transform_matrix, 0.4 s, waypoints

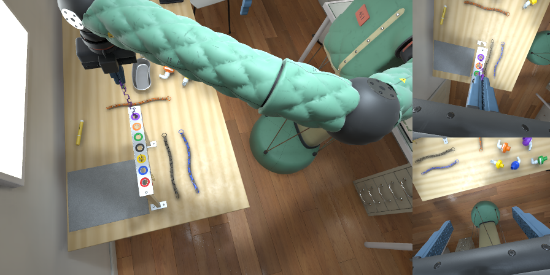R 639 -67 593, 0 0 -100, 0 -100 0, 110. L 1001 137 556, 0 0 -100, -100 -1 0, 2. Camera 906 530 1069, -15 -35 -92, -97 22 8
right matrix: 1.000 0.000 -0.002 0.639 0.000 -1.000 -0.001 -0.067 -0.002 0.001 -1.000 0.593; gripper: 0.110
left matrix: 0.008 -1.000 -0.004 1.001 -1.000 -0.008 0.003 0.137 -0.003 0.004 -1.000 0.556; gripper: 0.002

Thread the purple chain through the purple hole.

right matrix: 1.000 0.000 -0.001 0.639 0.000 -1.000 -0.002 -0.067 -0.001 0.002 -1.000 0.593
left matrix: 0.008 -1.000 -0.003 1.001 -1.000 -0.008 0.001 0.137 -0.001 0.003 -1.000 0.448; gripper: 0.000
